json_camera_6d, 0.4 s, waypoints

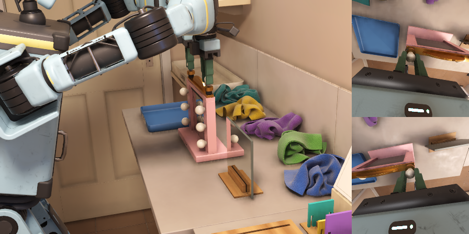R 93 -112 1279, 8 94 33, 27 30 -92, 22. L 48 -178 1480, 7 94 34, 15 33 -93, 22. Base. Camera 586, -6 -94 -33
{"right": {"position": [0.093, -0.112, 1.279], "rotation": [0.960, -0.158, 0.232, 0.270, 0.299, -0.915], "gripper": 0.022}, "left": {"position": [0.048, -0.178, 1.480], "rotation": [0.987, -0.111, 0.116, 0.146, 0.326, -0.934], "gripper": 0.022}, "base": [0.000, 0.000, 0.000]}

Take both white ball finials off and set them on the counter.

{"right": {"position": [0.092, -0.122, 1.278], "rotation": [0.958, -0.160, 0.238, 0.277, 0.298, -0.914], "gripper": 0.000}, "left": {"position": [0.049, -0.172, 1.482], "rotation": [0.987, -0.111, 0.115, 0.146, 0.325, -0.934], "gripper": 0.000}, "base": [-0.001, 0.000, 0.000]}
